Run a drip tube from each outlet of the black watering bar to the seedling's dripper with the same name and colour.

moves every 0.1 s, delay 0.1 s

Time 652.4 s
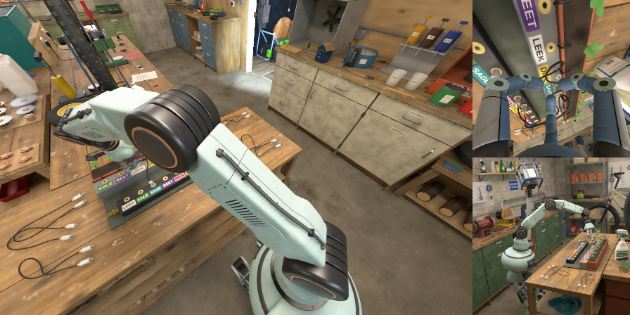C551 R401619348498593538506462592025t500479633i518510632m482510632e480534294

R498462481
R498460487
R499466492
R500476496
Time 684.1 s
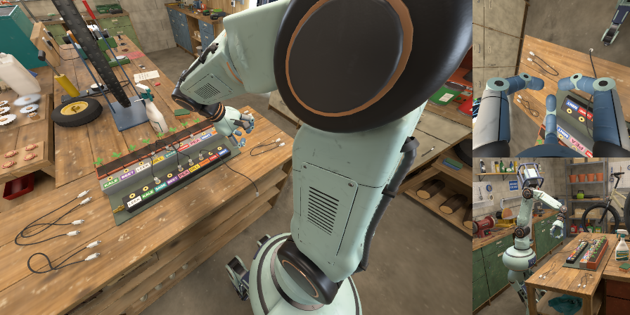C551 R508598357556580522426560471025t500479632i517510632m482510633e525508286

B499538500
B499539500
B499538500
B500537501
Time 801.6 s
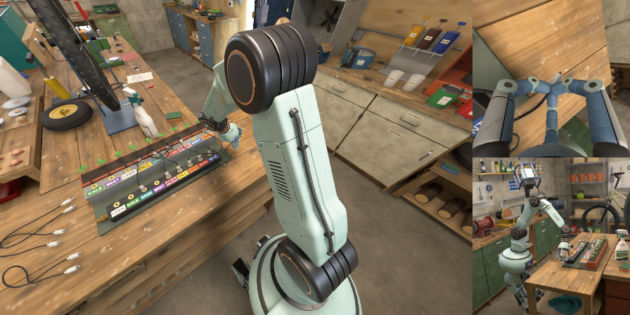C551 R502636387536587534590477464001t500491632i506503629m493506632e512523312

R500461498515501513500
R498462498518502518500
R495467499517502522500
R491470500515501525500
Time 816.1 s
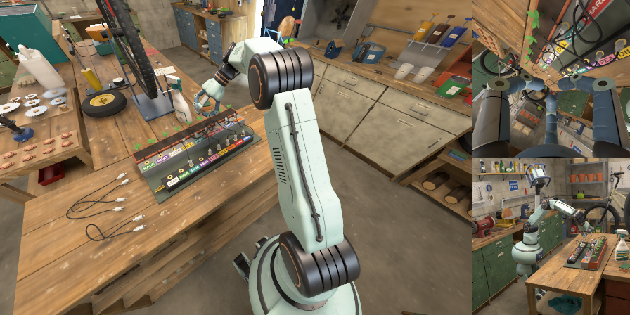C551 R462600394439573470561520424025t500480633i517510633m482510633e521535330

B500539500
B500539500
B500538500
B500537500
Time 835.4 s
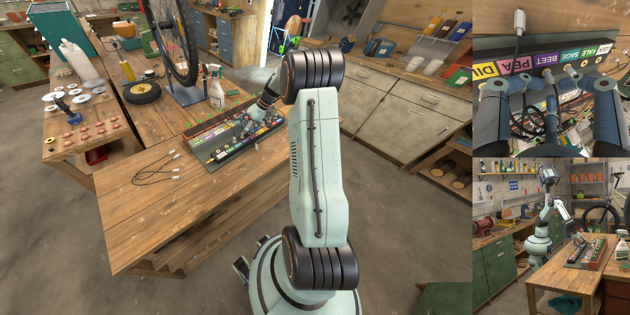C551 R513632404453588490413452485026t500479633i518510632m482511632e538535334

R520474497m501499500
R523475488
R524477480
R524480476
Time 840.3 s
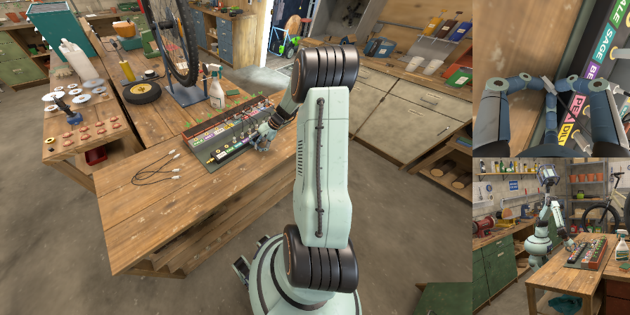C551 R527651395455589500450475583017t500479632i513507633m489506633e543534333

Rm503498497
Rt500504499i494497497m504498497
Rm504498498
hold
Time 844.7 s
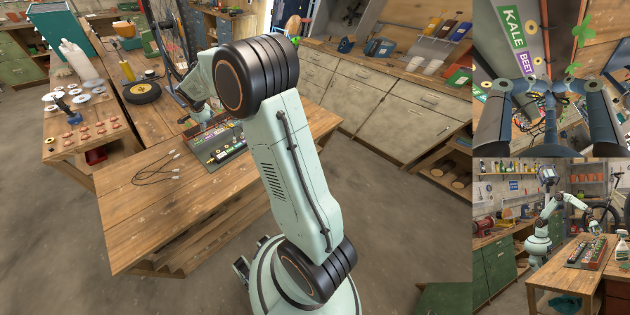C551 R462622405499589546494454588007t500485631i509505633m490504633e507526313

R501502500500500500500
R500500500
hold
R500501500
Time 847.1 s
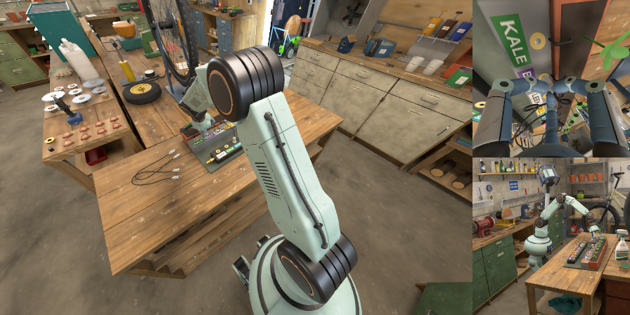C551 R461633406499589546494454589007t500486630i509506633m491506633e504531317

R500500500
hold
hold
R500502501
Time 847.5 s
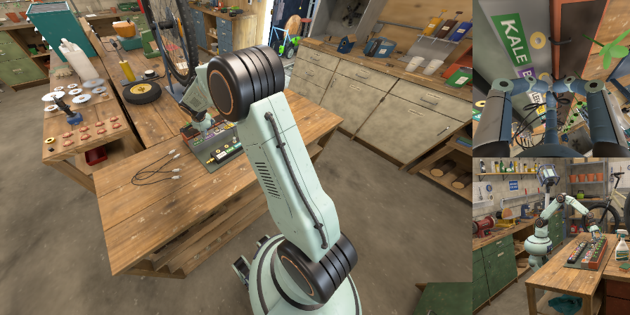C551 R461633406499589546494454589007t500486631i509506634m491505633e504531317

R500505501
R500509501
R500513500
R501517500
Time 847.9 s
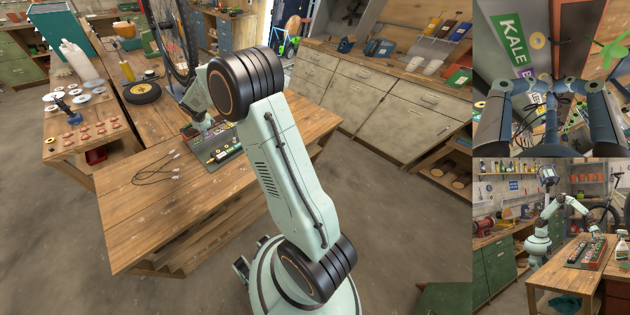C551 R461633406499589546494454588007t500487630i509507633m491506633e504531318

R501520500
R502522500
R502523500
hold
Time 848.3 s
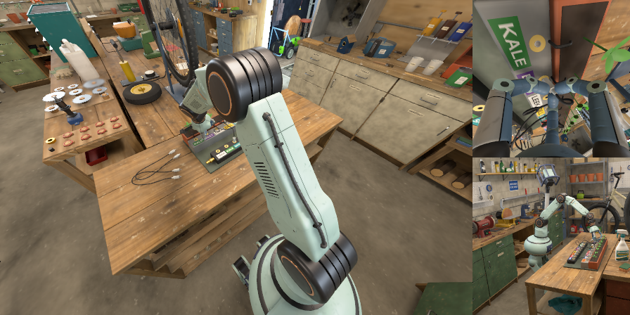C551 R460635407498588547494453588009t500489628i509510632m491509631e503532319

R503520500
R503511500
R503502500
R502499500
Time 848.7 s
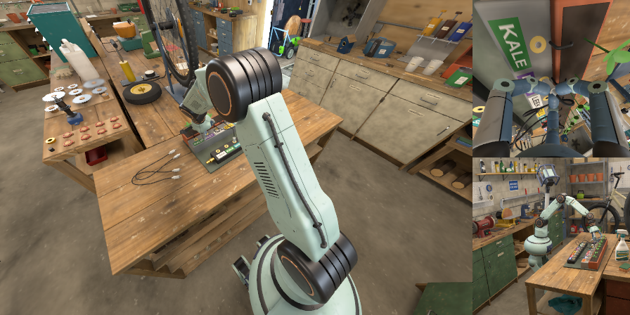C551 R460635406498588547494453588009t500489628i509510632m491509632e503531318

R502499501
R501500501
hold
hold
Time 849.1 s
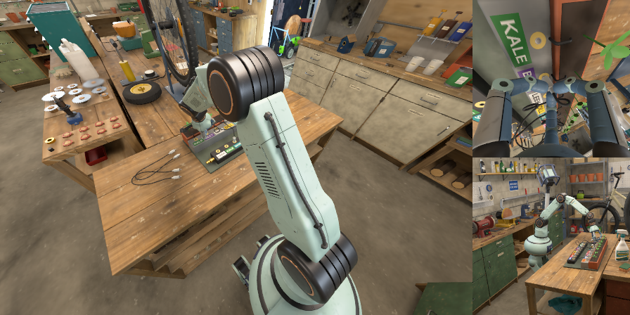C551 R461633406499589546494454589008t500486631i508507633m491506633e504531318

R500504500
R500507500
R500511500
R501516500
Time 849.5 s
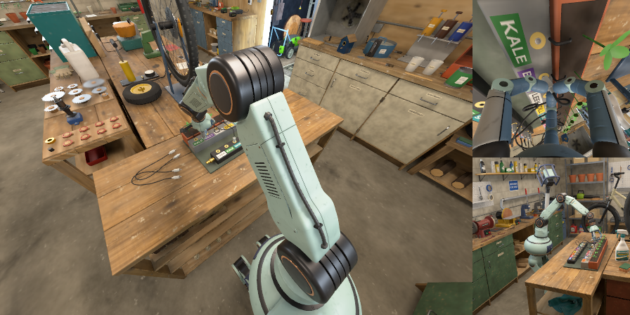C551 R461634406499589546494454588008t500486630i508507633m491506633e504531318

R501521500
R501524500
R501526500
R502528500
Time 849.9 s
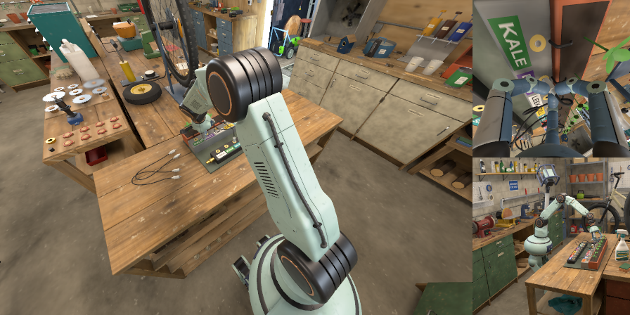C551 R460635407498588547494453588009t500489627i509511631m491510631e503532319

R502526501
R501521502
R500510502
R500499502
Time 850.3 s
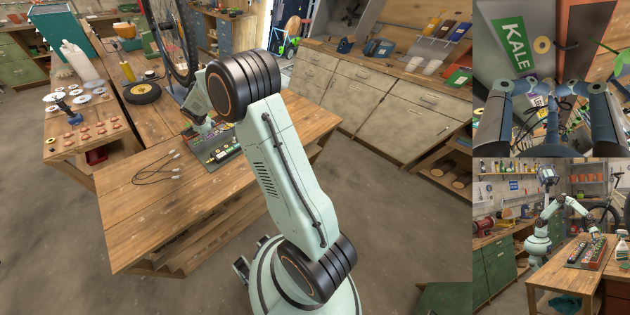C551 R460636407498588547494453588010t500489627i507511630m490510631e503532319

R500496502
R500495501
R500496500
R500497500
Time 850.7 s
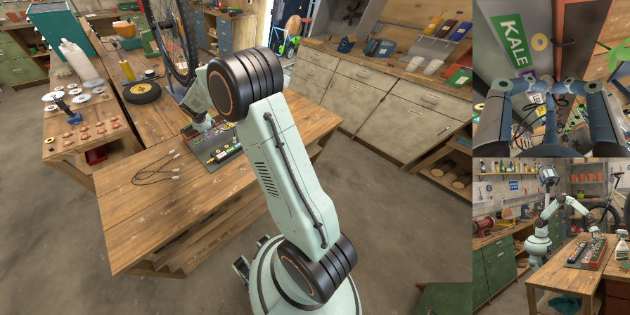C551 R461635406499589546494454589008t500485632i507506633m490505633e504531318

hold
Rt500509495i488492490m514493489
Ri489492490
Rt500504497i495496493m507497493
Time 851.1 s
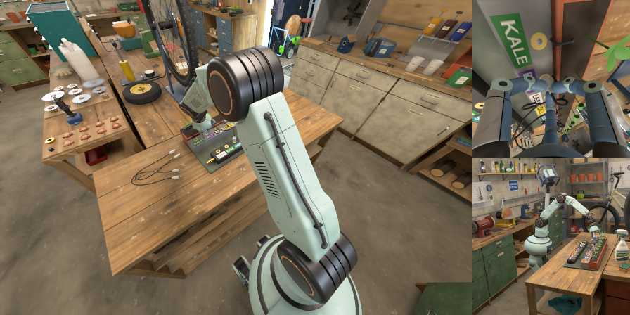C551 R461634406499589546494454589007t500484632i507505634m490505634e504531318

R500499500t500494499i509504497m494505497
Rt500486502i518509499m485510499
Rt500485501i520511501m482511500
Rt500491501i513508502m487507501
Rt500497500
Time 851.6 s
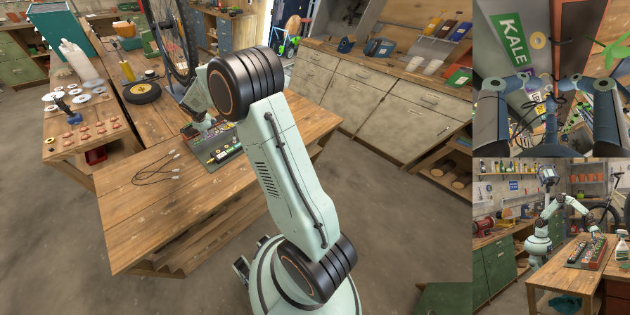C551 R461634406499589546494454589034t500473633i521512632m479512632e504531318

R500501500i501501500
Rt500500499
R500500500t500500499
R500499500
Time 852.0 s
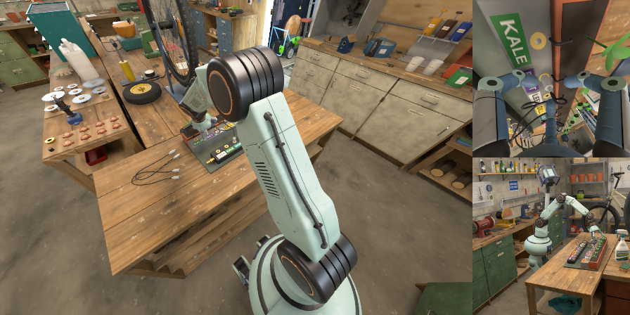C551 R461634406499589546494454589044t500470632i526515633m473515632e504531318

R500498500
R500498500
R500497500
R500497500
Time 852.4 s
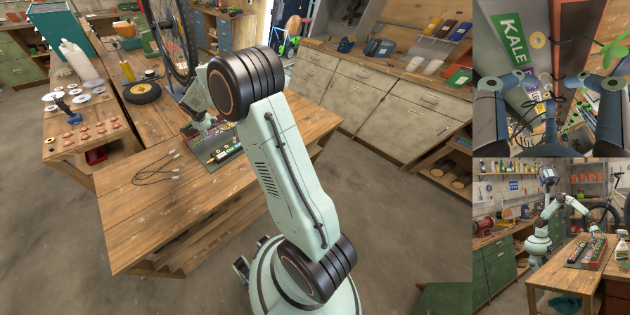C551 R461633406499589546494454589044t500470632i526515633m473515632e504531317

hold
R500498499
R500491497
R500483493
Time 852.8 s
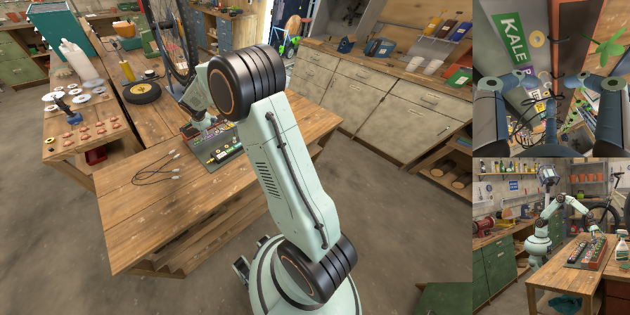C551 R461632406499589546494454589044t500470632i526515633m473515632e504530317

R501478482
R502476471
R501475465
R501475465
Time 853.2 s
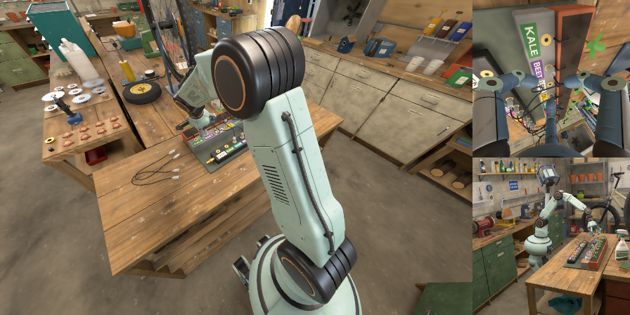C551 R462621395499589546494454588044t500470632i526515633m473515632e509521307

R501473468
R502472474
R501477482
R500485490
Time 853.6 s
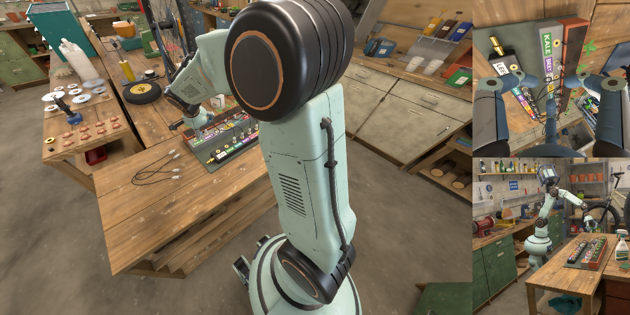C551 R462609383499589546494454588044t500470632i526515633m473515632e515514297

R499493496
hold
hold
hold
R494500498500497499500t500504500i496497500m505497500
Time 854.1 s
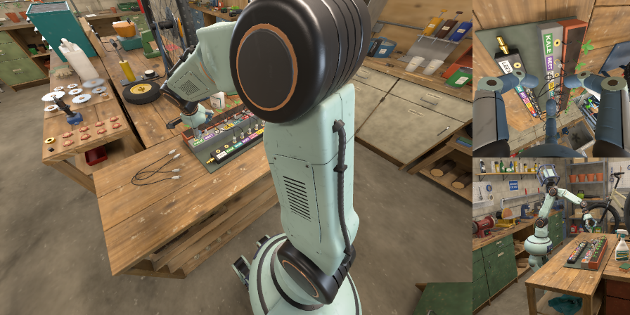C551 R462607382499589546494454589044t500470632i526515633m473515632e515513296

R486500496500493497500t500510500m509495500
R478500495500486493500t500506500i496497500m504498500
R474500494500480490500t500504500i496498500m504498500
R474500494500476488500t500502500i496498500m503499500
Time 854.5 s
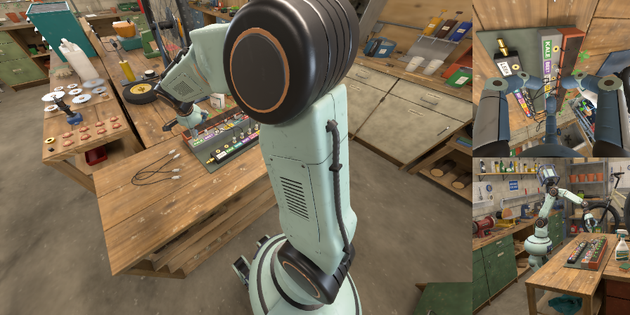C551 R456607381499589546481455587032t500477632i522513633m479512633e513514296

R475500493500475486500i496498500
R475500493501475486500t500500499i498499499m502499499
R475500494501475486500t500503498i494497497m506496497
R476501494500475486500t500501500i498499499m502498499
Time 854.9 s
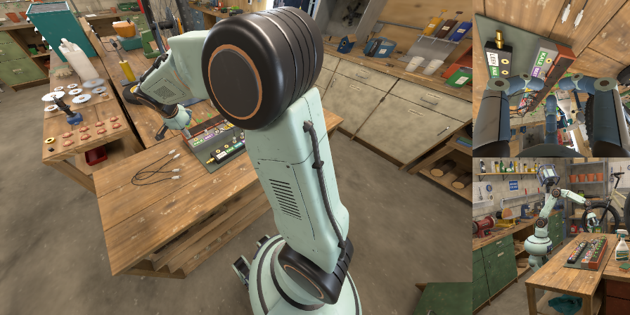C551 R445607378500589546443462573026t500479632i518511632m482511632e507517298

R477503494500476486500t500504499i494497497m506496497
R478504495500476485500t500499502i502501502m497502502
R479506495499476485500t500499501m497502502
R481508495499476485500
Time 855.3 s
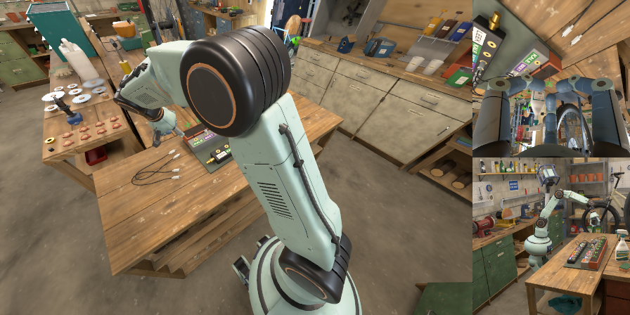C551 R434609375503589546411481542020t500481632i515509631m485508631e498523299

R482509495499476484500
R483511496498476483500
R485512496498477484500
R487514497498478484500
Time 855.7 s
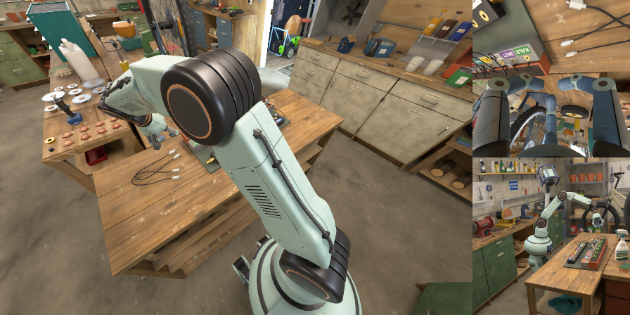C551 R427612373507588546401502512024t500479633i517510633m483510633e492527301

R488516497497477483500
R489518497497477482500
R491519498496478482500
R493521498495479482500
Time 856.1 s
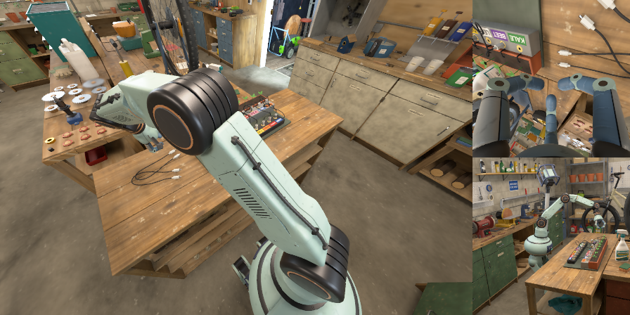C551 R422620372515587546408530473024t500479633i517510633m482510633e483537303

R494523499495479482500
R496525499495479481500
R498527500494480481500
R499529500493483484500
